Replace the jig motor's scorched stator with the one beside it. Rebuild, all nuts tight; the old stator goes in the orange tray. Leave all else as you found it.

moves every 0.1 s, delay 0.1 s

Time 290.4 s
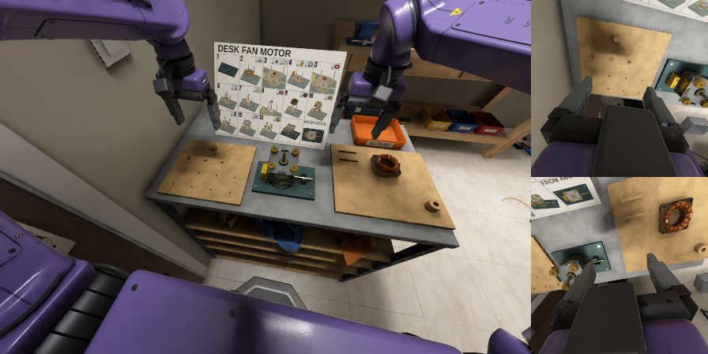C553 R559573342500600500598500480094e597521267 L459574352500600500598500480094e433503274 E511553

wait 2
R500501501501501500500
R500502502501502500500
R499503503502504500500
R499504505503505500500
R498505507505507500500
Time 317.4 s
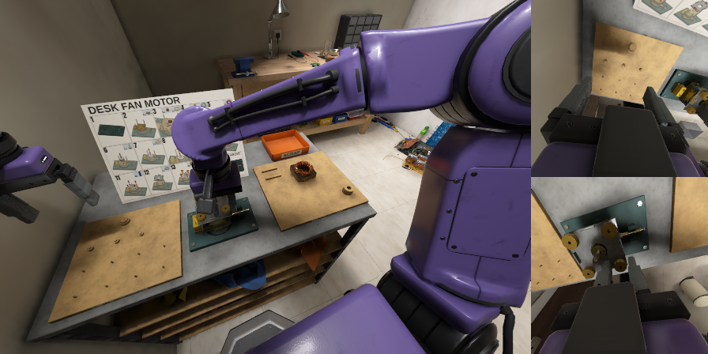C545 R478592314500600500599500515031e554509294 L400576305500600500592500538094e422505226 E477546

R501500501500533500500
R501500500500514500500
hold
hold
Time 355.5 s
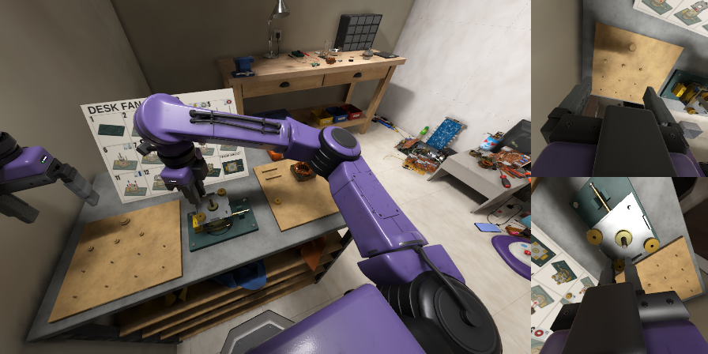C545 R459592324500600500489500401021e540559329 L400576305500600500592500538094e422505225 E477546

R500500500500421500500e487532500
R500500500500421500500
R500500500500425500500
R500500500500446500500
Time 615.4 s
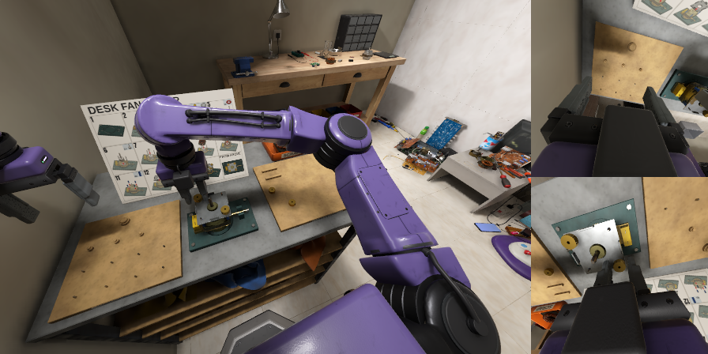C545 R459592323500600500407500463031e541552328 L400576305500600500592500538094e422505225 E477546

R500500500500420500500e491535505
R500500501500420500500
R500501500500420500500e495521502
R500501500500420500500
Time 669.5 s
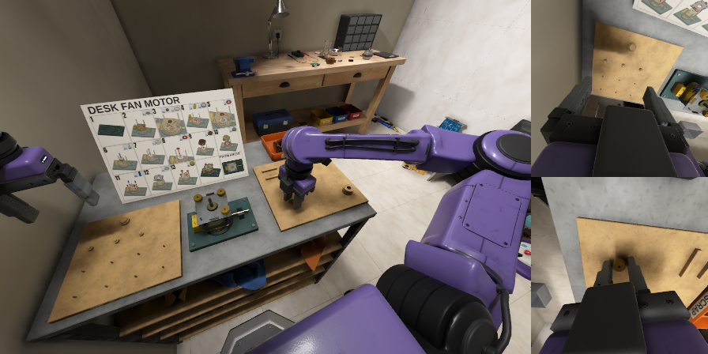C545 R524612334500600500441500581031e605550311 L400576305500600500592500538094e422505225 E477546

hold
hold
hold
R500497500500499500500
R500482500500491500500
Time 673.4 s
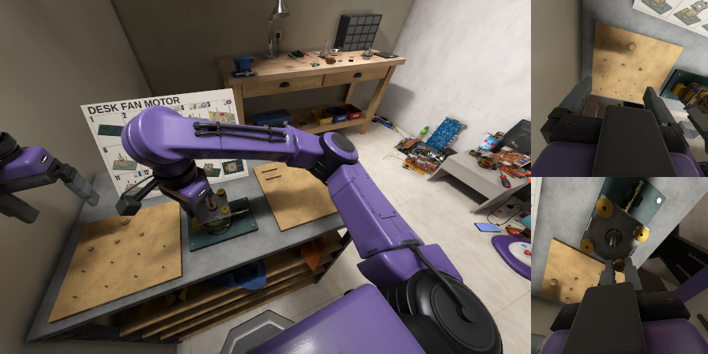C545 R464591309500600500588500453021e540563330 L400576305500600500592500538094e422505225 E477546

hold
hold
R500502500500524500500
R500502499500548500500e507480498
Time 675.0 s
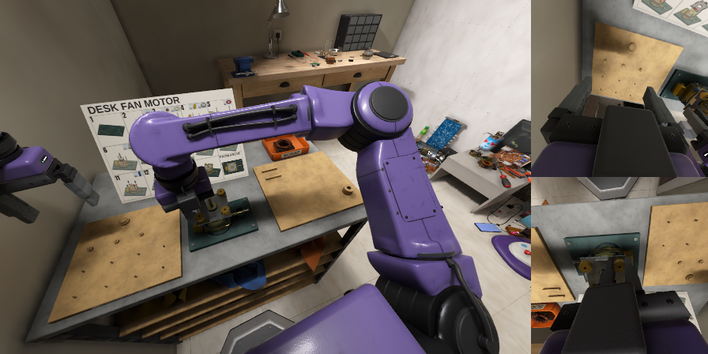C545 R464592309500600501406500465021e547533320 L400576305500600500592500538094e422505225 E477546

R500501498499580500500
R500501498499580500500
R500501499499580500500e494470468
R500501499500580500500
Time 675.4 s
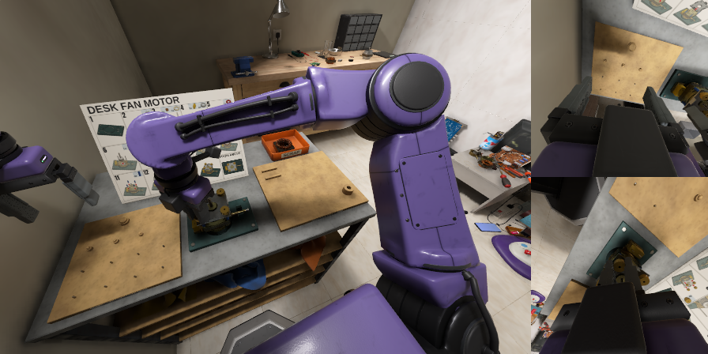C545 R464592309500600500412500548021e546523311 L400576305500600500592500539094e422505225 E477546

R499501499500580500500
R499501498500581500500e488476461
R499501499500581500500
R499501499500580500500
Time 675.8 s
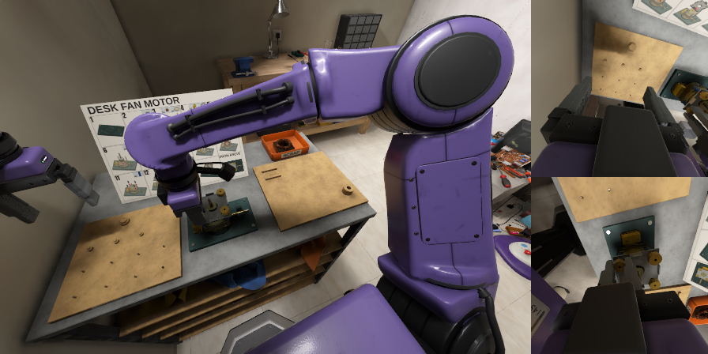C545 R464592309500600500480500598021e544514300 L400576305500600500592500538094e422505225 E477546

R499501499500580500500
R499501499500580500500e486488467
R499501499500580500500e491493480
R499501500500580500500e496498493
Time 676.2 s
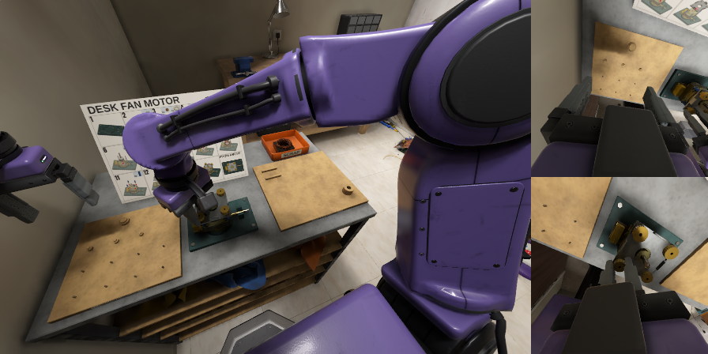C545 R464592309500600500552500585021e540508287 L400576305500600500592500539094e422505225 E477546

R499501500500580500500e499500499
R500501500500580500500e498500498
R500501500500580500500e498500498
R500501500500580500500e496498492
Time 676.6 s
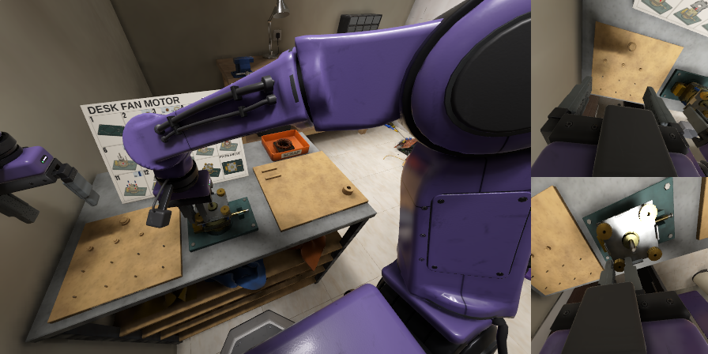C545 R464592309500600500600500505021e539508286 L400576305500600500592500538094e422505225 E477546

R500501499500580499500
R500501499500580500500e485495470
R500501499500580500500
R500501499500576500500
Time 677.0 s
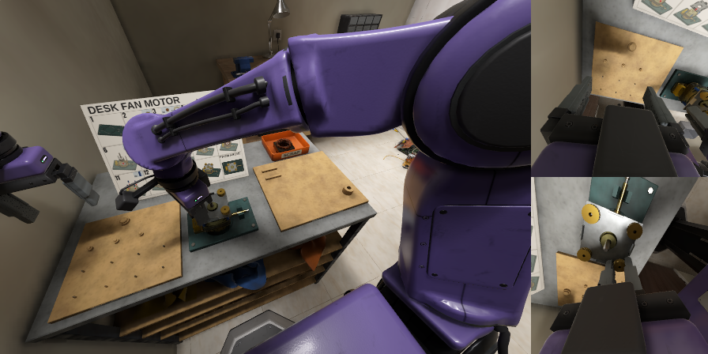C545 R464592309500600500569500427021e537507280 L400576305500600500592500538094e422505225 E477546

R501501499500556500500
hold
R501501499500514499500
hold
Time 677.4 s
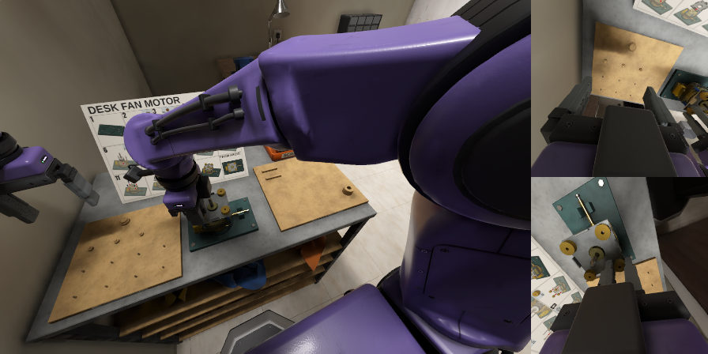C545 R464592309499600500509500400021e532506271 L400576305500600500592500538094e423505225 E477546

hold
hold
R501501499500494500511
R501501499500486500500
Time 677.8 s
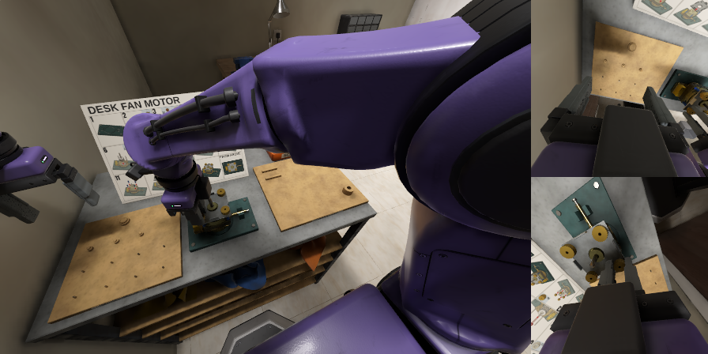C545 R464592309500600500505500400021e532506270 L400576305500600500592500538094e423505225 E477546

R500500499500465500500
R500499500500445500500e514501530
R500499500500429500500
R500500501500422500500e520507544
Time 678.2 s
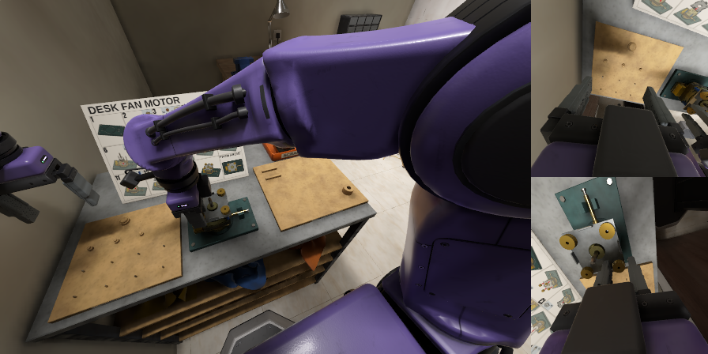C545 R464592309500600500525500403032e534506274 L400576305500600500592500538094e422505226 E477546

R500500501500419500500
R500500500500419500500e518514546
R500499500500419500500
R500499500500419500500
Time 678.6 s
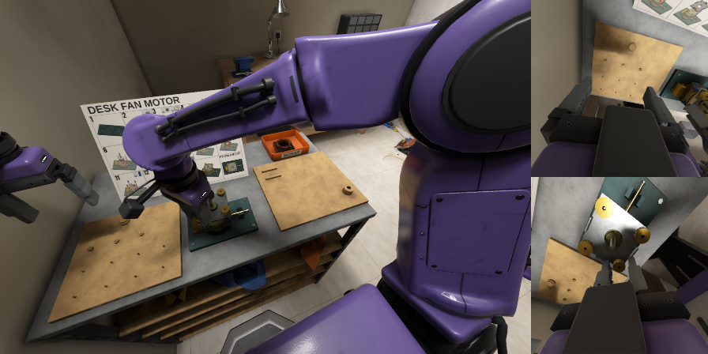C545 R464592309500600500593500465032e540509288 L400576305500600500592500538094e422505225 E477546

R500500501500419500500e513522543
R500500500500418500500
R500500501500418500500e510529541
R500500500500418500500
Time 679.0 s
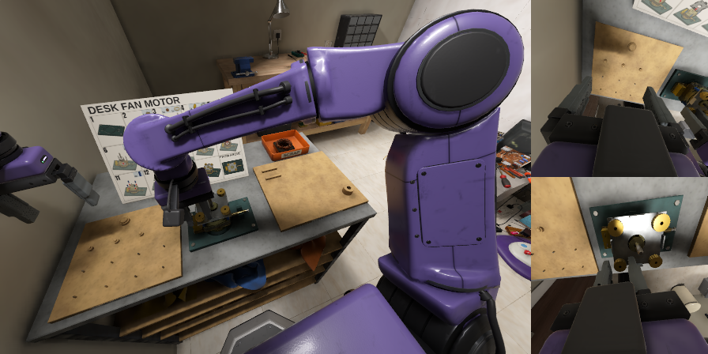C545 R464592309500600500586500550032e544515302 L400576305500600500592500538094e422505225 E477546

R500500500500419500500e506532536
R500500500500419500500
R500500501500419500500e502535531
R500500501500419500500
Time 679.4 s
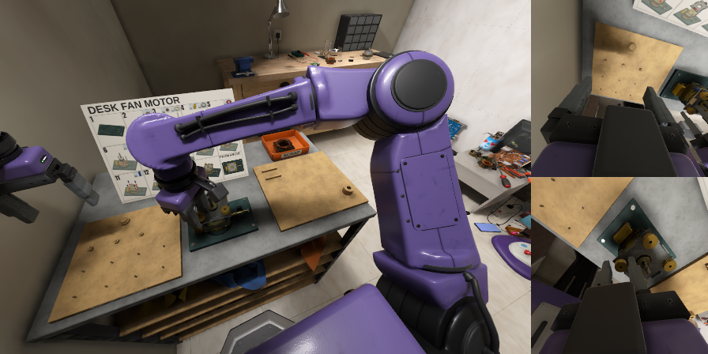C545 R464592309500600500526500597032e547525313 L400576305500600500592500539094e422505225 E477546

R500500501500419500500e499537526
R500500500500418500500
R500500500500418500500e496537521
R500500500500418500500
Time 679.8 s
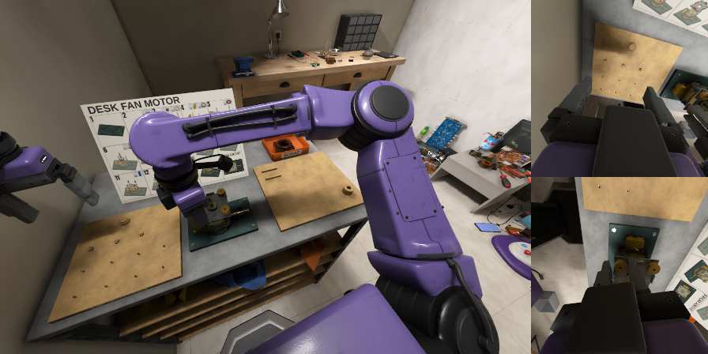C545 R464592309500600500433500574032e547536321 L400576305500600500592500538094e422505225 E477546

R500500500500419500500e494538517
R500500500500419500500
R500501500500419500500e492540513
R500501500500418500500
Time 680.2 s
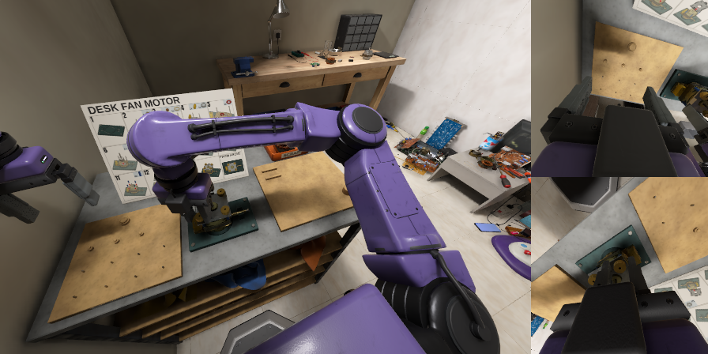C545 R464592309500600500400500505032e545547327 L400576305500600500592500538094e422505225 E477546

R500500500500418500500e489540508
R500500500500418500500
R500500500500419500500
R500500501500419500500e491526502
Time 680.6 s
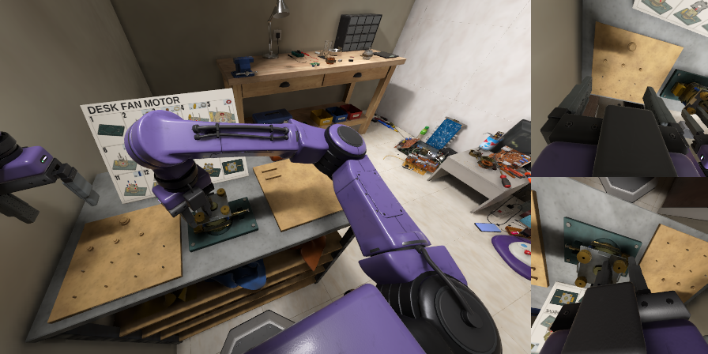C545 R464592309500600500442500419032e542559330 L400576305500600500592500538094e422505225 E477546

R500500500500419500500e495515501
R500500500500418500500e494513500
R500500500500418500500
R500500500500418500500
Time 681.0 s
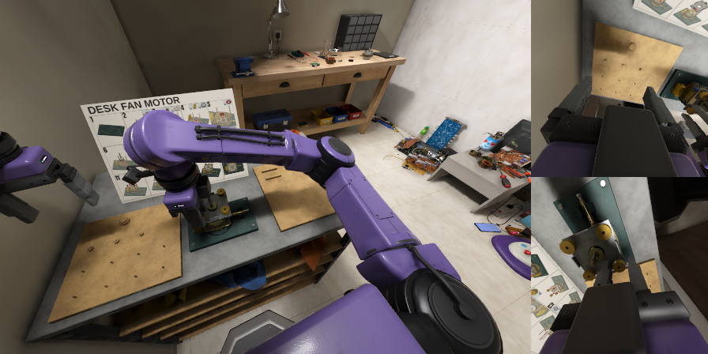C545 R464592309500600500526500404032e540566330 L400576305500600500592500538094e422505225 E477546

R500500500500418500500
R500500500500422500500
R500500500500443500500
hold
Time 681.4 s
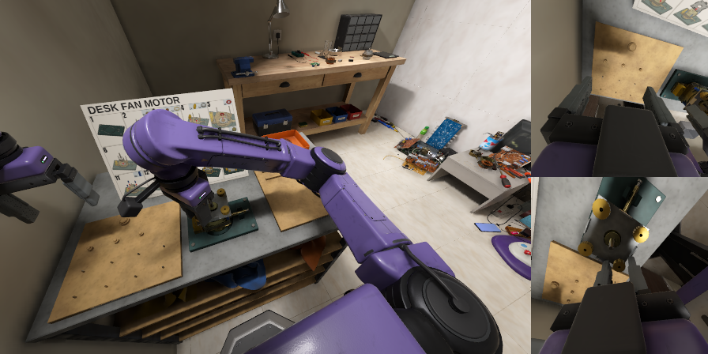C545 R464592309500600500587500450032e537573330 L400576305500600500592500538094e422505225 E477546

hold
R500500500500496500500
hold
hold
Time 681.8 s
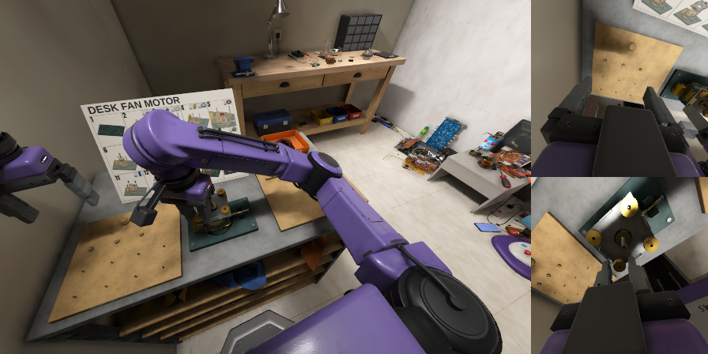C545 R464592309500600500599500487032e536575329 L400576305500600500592500538094e422505225 E477546

R500500500500500500469
hold
hold
hold
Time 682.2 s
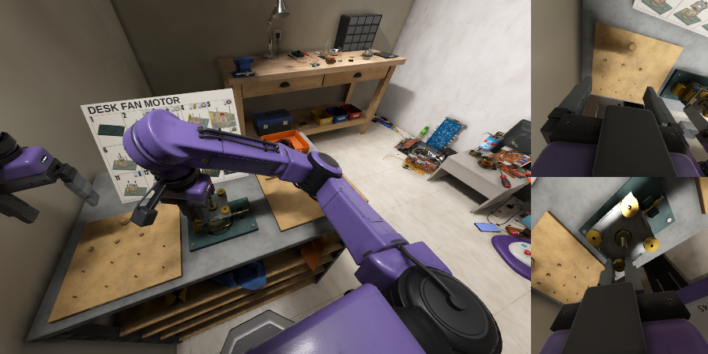C545 R464592309500600500599500487021e536575329 L400576305500600500592500538094e422505225 E477546

R500500500500504500500
R500500500500524500500
R500500500500547500500
R500500500500565500500e507481502
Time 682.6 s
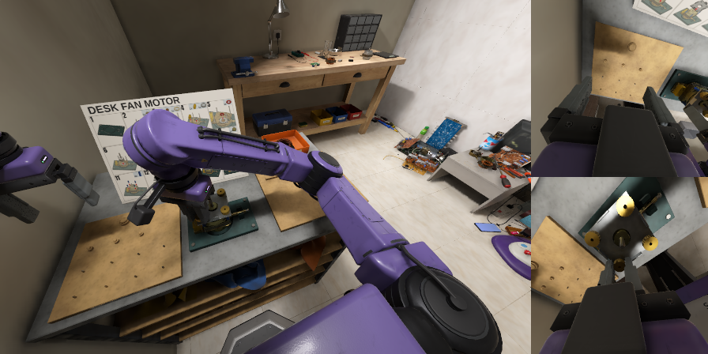C545 R464592309500600500597500475021e536575330 L400576305500600500592500538094e422505225 E477546

R500500500500574500500
R500500500500577500500
R501500500500578499500
R501500499500578499500e512464498
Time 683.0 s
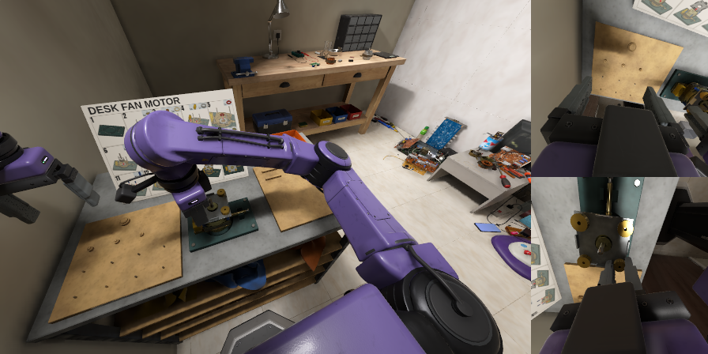C545 R464593309500600500551500414021e539569330 L400576305500600500592500538094e422505225 E477546

R501500499500579500500
R501500499500579500500e510464494
R501500499500579500500
R501500499500578499500e508463490
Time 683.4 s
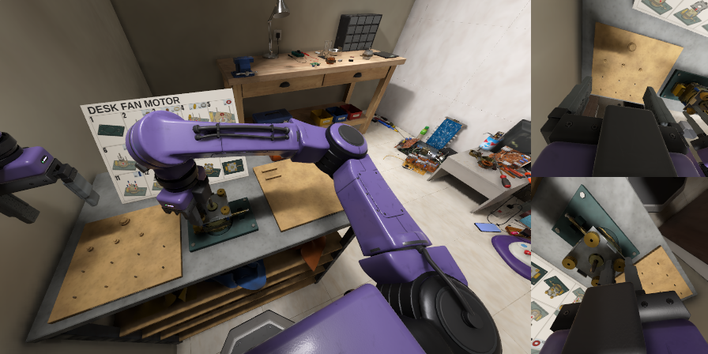C545 R464592309500600500469500405021e543557329 L400576305500600500592500538094e422505225 E477546

R501500498500578499500
R500500498500579499500e506464487
R500500498500579500500
R500500498500579500500e504465483
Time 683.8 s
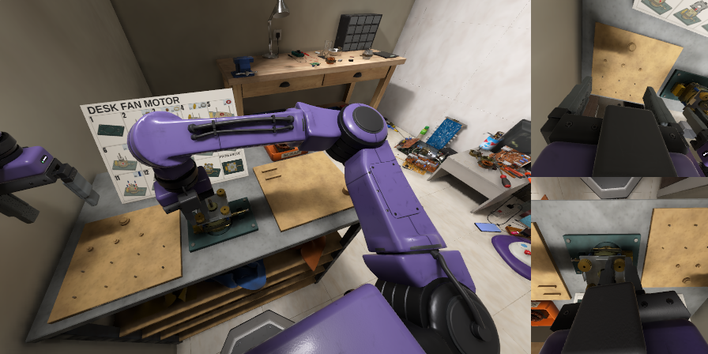C545 R464592309500600500408500460021e545545326 L400576305500600500592500539094e422505225 E477546

R500500498500579500500
R500500498499579500500e502466479
R500500498499579500500
R499500498499578500500e499467475
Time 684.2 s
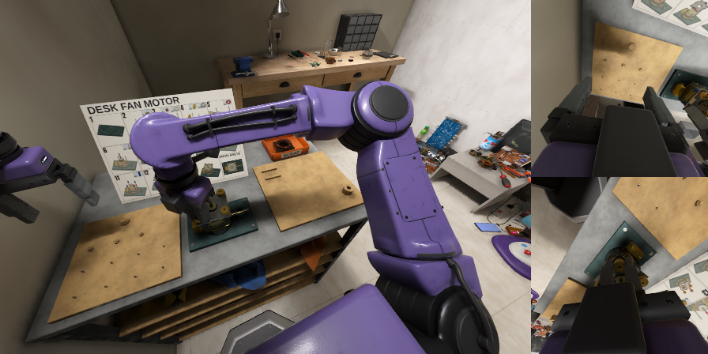C545 R464592309500600500410500543021e547534320 L400576305500600500592500538094e422505225 E477546

R499500498500578500500
R499500498500579499500e496469470
R499500498500579500500
R499500499500579500500
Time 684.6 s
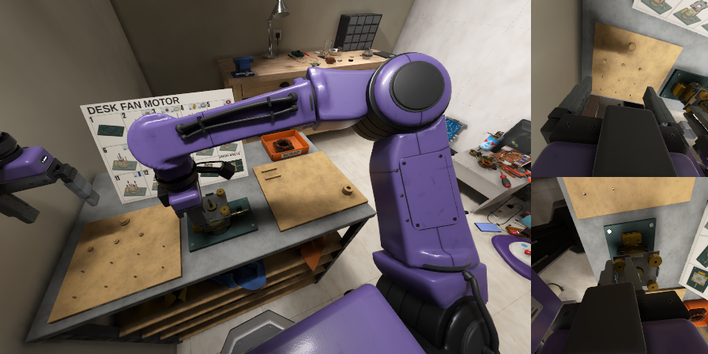C545 R464592309500600500473500596021e546524312 L400576305500600500592500538094e422505225 E477546

R499500499500579500500e492473464
R499500499500579500500
R499500499500579500500
R499500499500579500500e487479460
